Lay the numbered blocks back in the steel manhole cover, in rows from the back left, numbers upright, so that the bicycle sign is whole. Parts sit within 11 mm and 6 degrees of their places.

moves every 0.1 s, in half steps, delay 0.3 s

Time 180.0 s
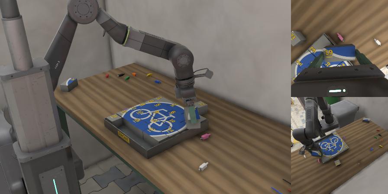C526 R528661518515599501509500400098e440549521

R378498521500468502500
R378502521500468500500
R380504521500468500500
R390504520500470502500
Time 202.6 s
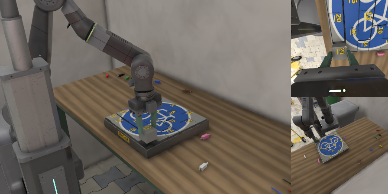C526 R493662496500600500580500561048e425541511

R498516500
R498530500
R496538502
R496540502
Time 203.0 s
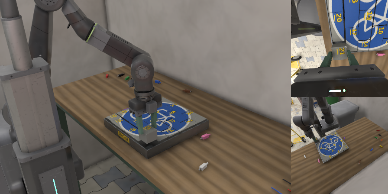C526 R493663496500600500580500560048e427542511

R498534500
R496522500507500493500
R496512500511500485510
R494504497507500487505
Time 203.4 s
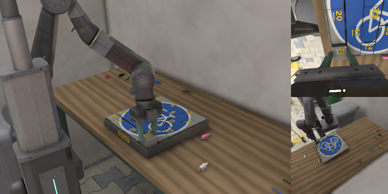C526 R493672496500600500580500560048e433545512

hold
R498498502500500500500
hold
R498498500
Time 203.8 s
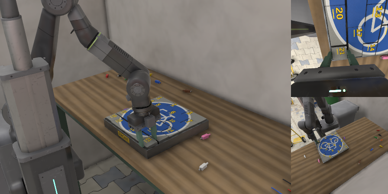C526 R492675496508600506579490560049e432544510

hold
hold
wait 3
R498480502
R496464502500500500527
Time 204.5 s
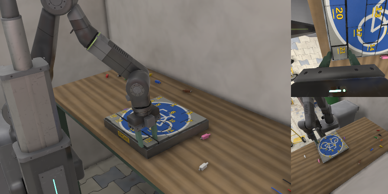C526 R493674496508600506579491560053e432544510

R491470505500500502500
R489482509498500504500
R487472515495500506500
R480452520495500506500
R476426522496500504500
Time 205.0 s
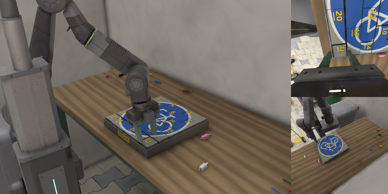C526 R492669497507600505580492560063e427542511

R476410524498500504500
R476404524497500506500
R478408524495500506500
R478426524
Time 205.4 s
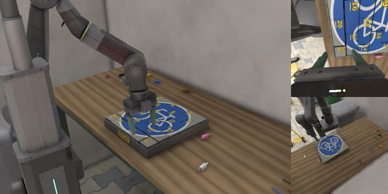C526 R488657501503600502580496560080e415537513

R480448522
R485472515
R491490511
R495498506
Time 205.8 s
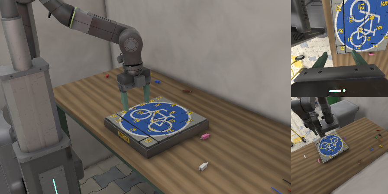C526 R483639506500600500580500560080e402533513

hold
hold
hold
hold
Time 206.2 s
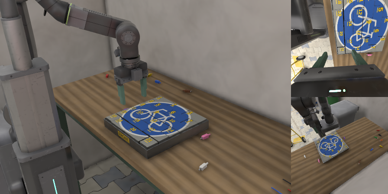C526 R482636508500600500580500560080e401533513

hold
hold
hold
hold
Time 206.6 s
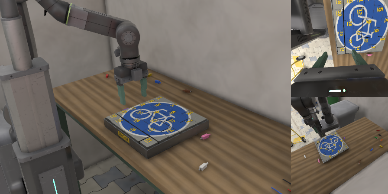C526 R482636508500600500580500560080e401533513

hold
hold
